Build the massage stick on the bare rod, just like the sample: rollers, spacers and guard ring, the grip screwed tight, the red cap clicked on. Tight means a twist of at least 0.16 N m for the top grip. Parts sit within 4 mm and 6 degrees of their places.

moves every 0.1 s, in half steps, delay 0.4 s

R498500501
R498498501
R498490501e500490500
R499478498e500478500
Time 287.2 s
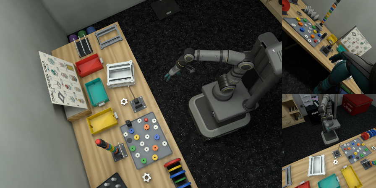C566 R498832415500600500405500468080t513490603i518589604m503590605e598789411

R499466498e500464500
R499454498e500454500
R498444501e500448500
R498436501e500446500
R498436501e500446500
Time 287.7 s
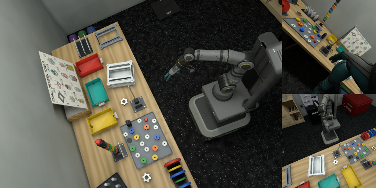C566 R497830415500600500405500468080t513490603i518589604m503590605e598788411

R498440501e500446500
R497444500e500446500
R497446500e500446500
R497448500e500446500
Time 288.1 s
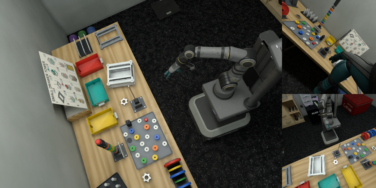C566 R498823414500600500405500468080t513490603i518589604m503590605e598780411

R498448501e500446500
R500446500e500446500
R500448500e500446500
R500446500e500446500
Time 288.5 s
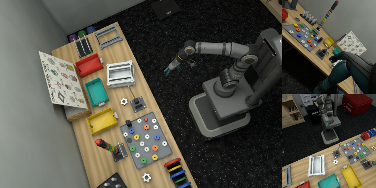C566 R497811415500600500405500468080t513490603i518589604m503590605e598770411

R498446501e500446500
R497444500e500446500
R497446500e500446500
R497448500e500446500
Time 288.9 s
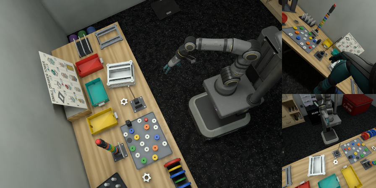C566 R498802414500600500405500468080t513490603i518589604m503590605e598761411

R498448501e500446500
R498448501e500446500
R498446501e500446500
R498446501e500446500
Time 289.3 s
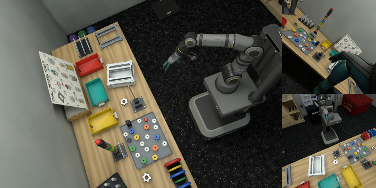C566 R498793414500600500405500468080t513490603i518589604m503590605e598752411

R497448500e500446500
R497456500e500446500
R497468500e500456500
R500482500e500472500
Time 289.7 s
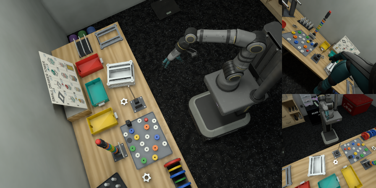C566 R498784415500600500405500468080t513490603i518589604m503590605e598743411

R500492500
hold
hold
hold
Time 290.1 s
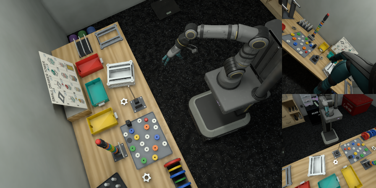C566 R497776414500600500405500468080t513490603i518589604m503590605e598734411

B503501500
B510503501
B520507502
B531511504
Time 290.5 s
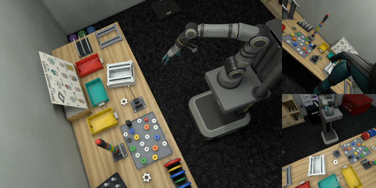C566 R498776414500600500405500468080t513490603i518589604m503590605e598733411

B540514505
B547516505
B553519506
B559521507
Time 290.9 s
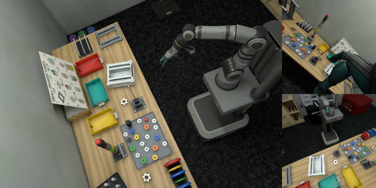C566 R493775411500600500405500468080t513490603i518589604m503590605e594733408

B562522507
B564522507
B563522507
B561521507
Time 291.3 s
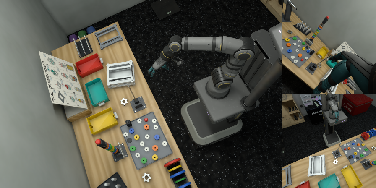C566 R475775395500600500406500466080t513490603i518589604m503590605e578733395

B558520507
B553518506
B545516505
B537513504
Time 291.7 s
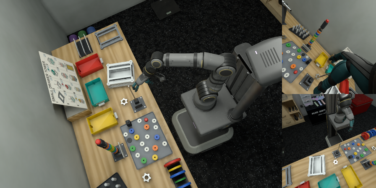C566 R453776374500600500407500464080t513490603i518589604m503590605e556733377

B528510503
B518506502
B508503501
hold
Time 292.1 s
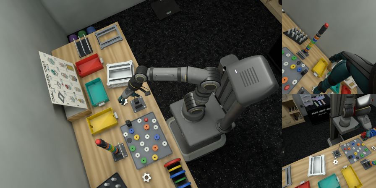C566 R435776357500600500407500462080t513490603i518589604m503590605e537733361

hold
hold
hold
hold
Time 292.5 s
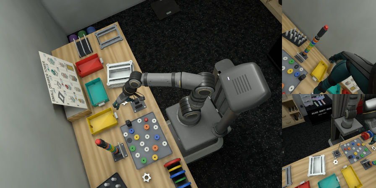C566 R430776352500600500408500462080t513490603i518589604m503590605e531733355

Ri499500500m500496500
Ri498500500m500476497
Ri496500500m501455480
Ri496500500m501455466
Rm501473462
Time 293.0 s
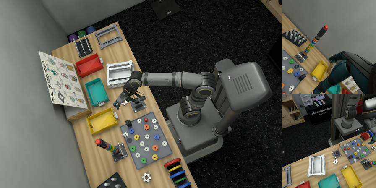C566 R430775352500600500408500462080t513490603i518589604m503590605e531733355

Rm501490477
hold
Rm500500496
Rt500502501i500498501m500500498
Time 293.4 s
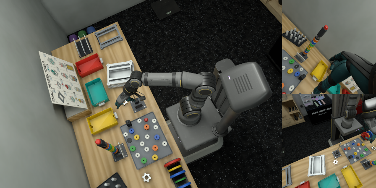C566 R430775352500600500408500462065t513490603i514589604m504546587e531733355

R501510494497500500500t500507501i500492501
R502524486493498497500t500512501i500488501
R506546474487498495500t500512501i500488500
R509566464482496491500i500489500
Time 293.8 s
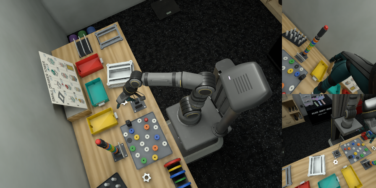C566 R430775352500600500408500462060t513490603i513588604m505537563e531733355

R514586454476496487500t500506499i500490500
R516600445474496487500t500503498i500495500
R517608440471496486500t500507499i500496500
R518612439468496486500t500501500i500496500
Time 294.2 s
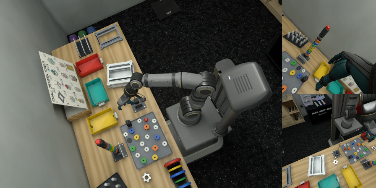C566 R431779350501600497408499461044t513499606i513576606m505537563e531733356

R519614440468494486500t500514499i501483497m500500498
R521614439470496485500t500503500i500499500m500500499
R519614440471496486500t500501500i500502500m500500501
R520614442471496486500t500499500i499508501m500500501
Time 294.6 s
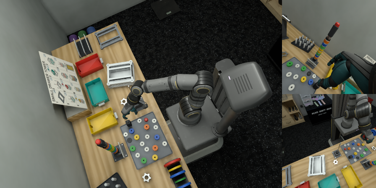C566 R434797339509598480409500459030t513508604i513566606m505537563e528732357

R520616442471496486500
R519616443473496485500
R519616443474498487500
R518618446474498487500
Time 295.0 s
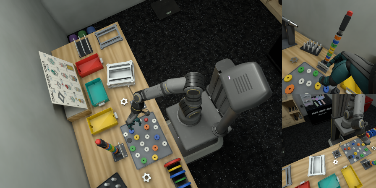C566 R438816328518591463410500456024t513513605i513562605m505536562e518731355

R518620449475498488500
R516620453476498487500
R514618461482498491500
R511610470485500493500
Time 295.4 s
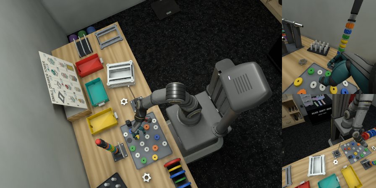C566 R442836318527582450412501453024t513513604i513565605m505536562e497734346

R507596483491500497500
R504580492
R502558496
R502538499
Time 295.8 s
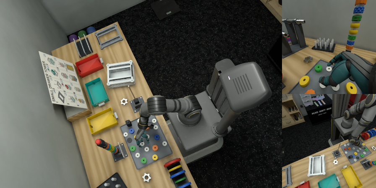C566 R444856310533573441412501452024t513513604i513565605m505536562e475748338

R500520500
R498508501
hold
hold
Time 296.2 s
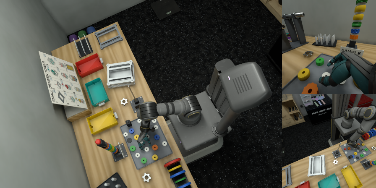C566 R445869308534571438413500452024t513513604i513565605m505536562e463762336

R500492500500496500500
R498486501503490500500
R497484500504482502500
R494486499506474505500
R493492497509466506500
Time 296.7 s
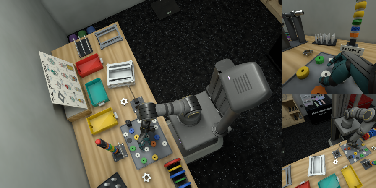C566 R445871308534571438412500452024t513513604i513565605m505536562e462764336

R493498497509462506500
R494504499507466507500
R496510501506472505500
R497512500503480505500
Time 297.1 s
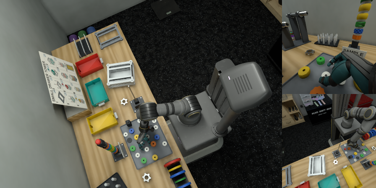C566 R445869308537572442416500446024t513513604i513565605m505536562e463762335

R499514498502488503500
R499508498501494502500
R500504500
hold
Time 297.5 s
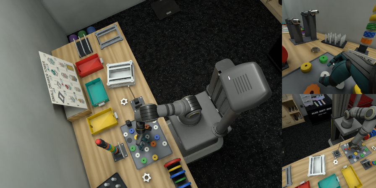C566 R444869308546577455430500429024t513513604i513565605m505536562e463763334

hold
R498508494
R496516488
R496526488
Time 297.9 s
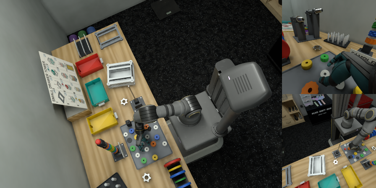C566 R444871308547578458434500425024t513513604i513565605m505536562e463764333

R497530492
R500528497
R499522498
hold
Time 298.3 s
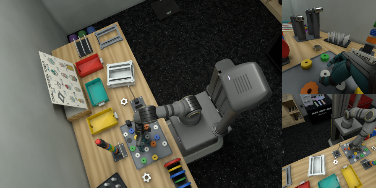C566 R444873307547578458434500425024t513513604i513565605m505536562e462765333

R500506500
hold
hold
Rt499503500i499497500
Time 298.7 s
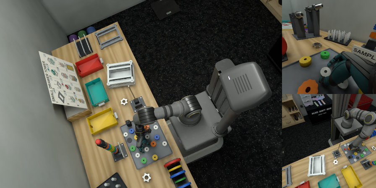C566 R444877306547578458434500425025t513513604i513565605m505536562e460769332

Rt499505500i499495500
hold
Rt499505500i500494500
Rt499505500i500494500
Ri500493500
Rt499505500i500493499
Rt499503499
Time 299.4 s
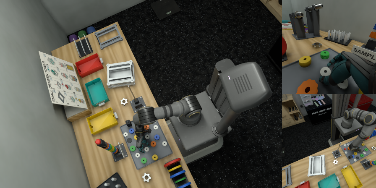C566 R444877306547578458434500425022t513516605i513564606m505536562e460770332

Rt500507498i501488497m500500498
Rm500500497
hold
Ri500493499m500500497
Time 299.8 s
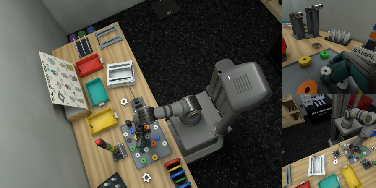C566 R444877306547578458434499425018t513519605i513563606m505536562e460770332

hold
Rm500500497
hold
hold
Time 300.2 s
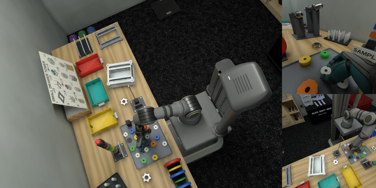C566 R444877306547578458434500425014t514521604i513558605m505536560e460770332

R501488502t500506499m500500498
R500468503
R498436504500502500500t500505499i501494499m500501498
R495410511500504500500t500503500i501496500m500501500e544428504
R493390522500508500500i501496499m500500501
R490376534499512498500m500500502
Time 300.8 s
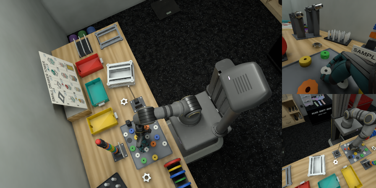C566 R444876306547578458434500425014t514521604i513558605m505537555e460769332

R486372544499516498500t500506499i500495499
R482370551499518498500t500507498i500495499
R480374558499520498500t500508498i500494499
R478378566499520498500i501493499m500500499
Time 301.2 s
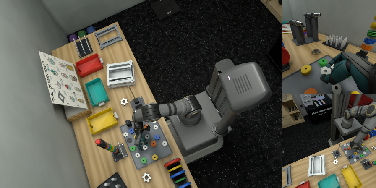C566 R443861308545578457431500427015t513520605i513558605m505537555e466758333

R475382573500520500500
R474386579500518500500i501492498m500500498
R472392585500518500500
R472398593500520497500
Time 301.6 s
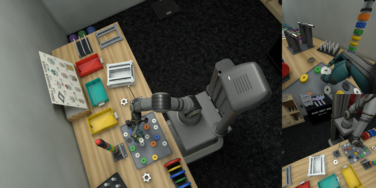C566 R440842316541578452425500434014t513521604i513558605m505537556e480743340

R469406599500520497500
R471412605499522498500
R472418610500522500500
R473424616500522500500
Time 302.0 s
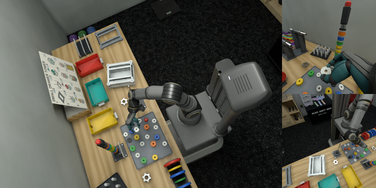C566 R436820330534578447417499445014t513521604i513558605m505537554e493736347

R477432621500524500500
R482440625500526500500
R487446628500530500500e470510513
R491452631500532500500
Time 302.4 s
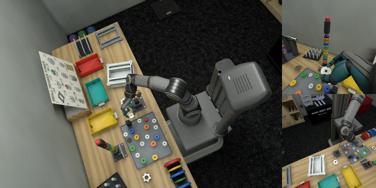C566 R431805348528578443410500456014t513521604i513558605m505537554e498734352

R495460630500534500500
R501468628500534500500
R505476616500534500500
R508484599500532500500
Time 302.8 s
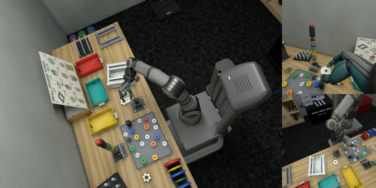C566 R428795370518578440404500471014t513521604i513558605m505537554e496735354

R509494572502526499500
R509500548500520500500t501506499i501494499
R505506521500514500500t501504500i501496500m500500501
R503510500m500500502
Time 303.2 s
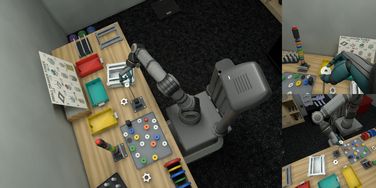C566 R428789391506577437400500490014t513521604i513558605m505537554e490737359

R500508493t500505499
Rm500500502
hold
hold
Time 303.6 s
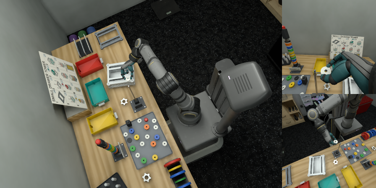C566 R430789398499577437400500501014t513521604i513558605m505537554e489738361

hold
hold
R497498500
R496498498
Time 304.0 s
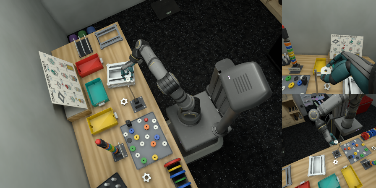C566 R430790398498577437400500502014t513521604i513558606m505537557e490738361

hold
hold
hold
hold
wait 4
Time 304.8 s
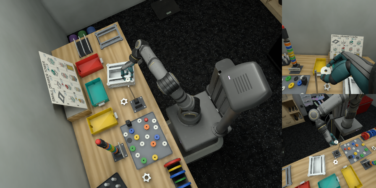C566 R429790397499577437400500502014t513521604i513558606m505537557e490738361

R501496487
R502494474
R501496460t501504499
R501500456
R500504461
R501504473
R500506486
R500506493
